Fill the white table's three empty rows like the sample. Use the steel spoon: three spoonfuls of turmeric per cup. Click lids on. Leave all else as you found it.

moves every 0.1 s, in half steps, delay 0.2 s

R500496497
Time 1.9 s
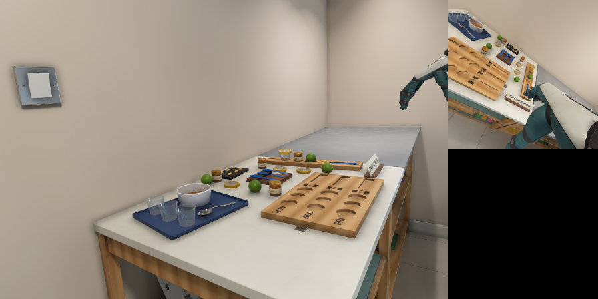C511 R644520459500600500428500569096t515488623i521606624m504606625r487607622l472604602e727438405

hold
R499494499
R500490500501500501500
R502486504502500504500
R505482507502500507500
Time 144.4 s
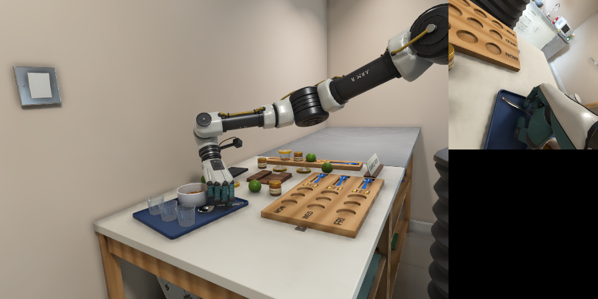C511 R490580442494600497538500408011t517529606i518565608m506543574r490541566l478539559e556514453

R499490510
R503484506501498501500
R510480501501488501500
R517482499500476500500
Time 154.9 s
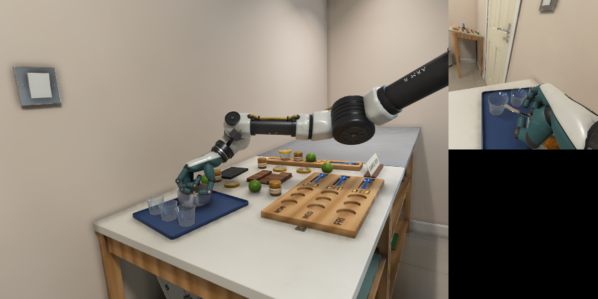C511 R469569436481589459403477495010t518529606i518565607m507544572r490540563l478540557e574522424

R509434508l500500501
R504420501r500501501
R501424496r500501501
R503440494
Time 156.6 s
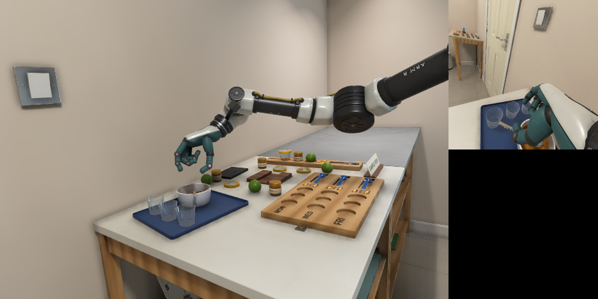C511 R470550437481589459403477495040t519513621i517586625m505550602r490540566l478539559e578516431

Rm502515499
hold
Rt499499500
Rm500501500
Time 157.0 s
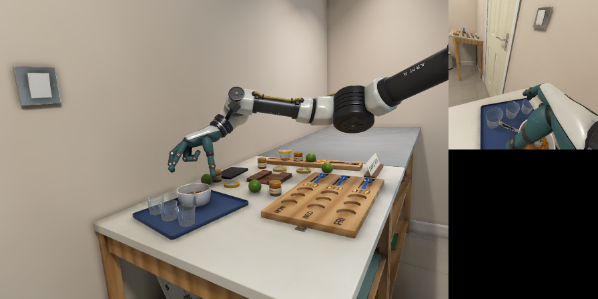C511 R470550437481589459403477495096t516488623i524606624m506604625r490540566l478539559e578516431

R506496497504500501500t499512501i500493501m500492500
R512496490513494504500i500488501m500487500
R521498484523486505500t500514501i500486500m500488500
R525498479527482506500i500488500m500488500
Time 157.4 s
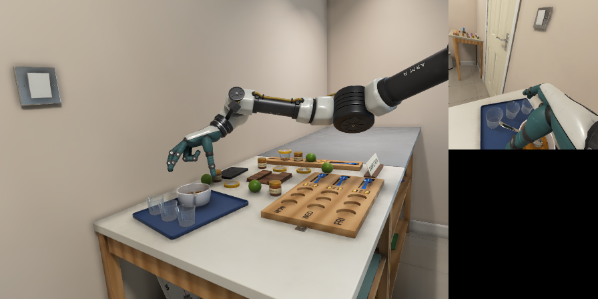C511 R470550437481590460403477495096t515489623i524604625m506604625r490540566l478539559e578516431

R525500479529482507500t500509500i500488500m500488500
R523500481529482507500t500506499i500487500m500488500
R523500481528482505500t500501498i500488500m500488500
R522500479530482506500t500508499i500488500m500488500
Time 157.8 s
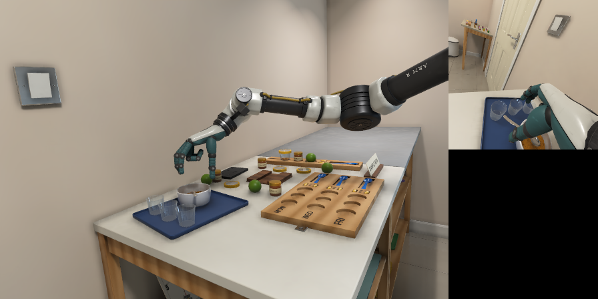C511 R475551434480595476406475478063t515507626i524585625m506585625r490540566l478539559e586516436

R521500481530480506500t500509500i500488500m500488500
R519500482531478507500t500511500i500490500m500489500
R518502484531478507500t500511500i500495500m500495500
R518504484531478507500t500511500i500497500m500496500
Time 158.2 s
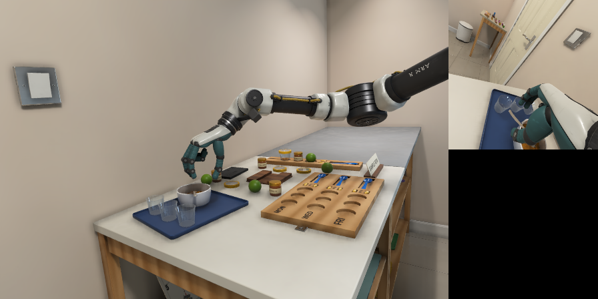C511 R478552431479597492410478463044t515513624i524571625m506572625r490540566l478539559e589514438

R519502485531478504500t500501500m500499500
R519502485531476504500t500503499i499496499m500496499r500500499l501500499
R516504485531476504500t500505500i500499500m500499500r500499500l501500500
R515504487531476507500t500506499i500499500m500499500r500500499
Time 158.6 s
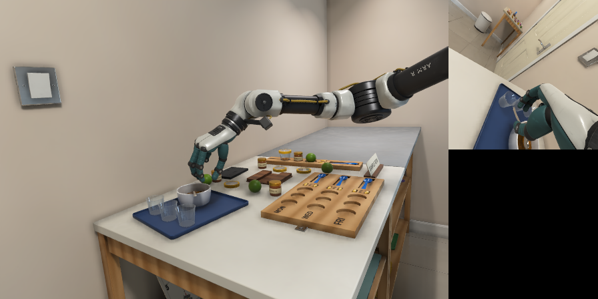C511 R481553429475596510418484445026t515524625i524565625m506566625r490540566l478539559e592513440

R515504487530476506500t501508498i500498499m500498499r500500498l500500498
R514502488530476506500t500501500i499500500m500499500r500501500l500500501
R514502488531474504500i500502501m500501501r500500501l500500501
R514504488531474504500m500502501
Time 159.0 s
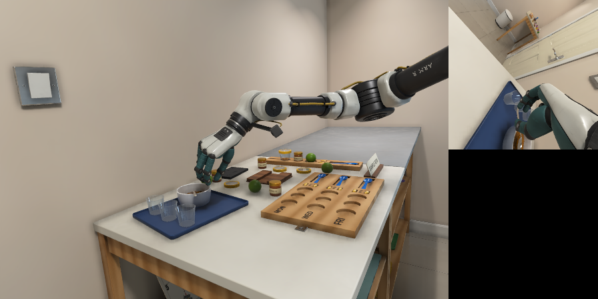C511 R484554427468591526429495429019t515529624i524563625m506564625r490540565l479539559e595512441

R512504490528476505500i501501500
R512506492528474505500
R512504492531474504500
R511504494531474504500
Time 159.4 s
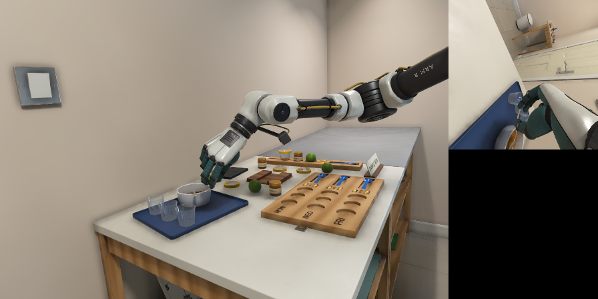C511 R486555426459583538443510418021t515528624i524565626m506565625r490540566l479539560e596513441

R510504493528474505500
R508506494528474505500
R508504494528474505500
R510506495527472503500
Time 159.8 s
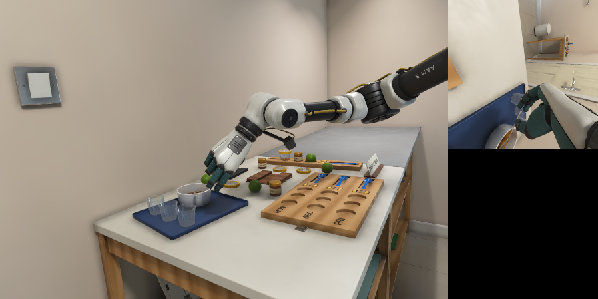C511 R487557425449572546458526413021t515528624i524564625m506565625r490540566l479539560e598514441

R508506497527472503500
R506504497528474505500
R506506497528474505500
R504504498530472503500
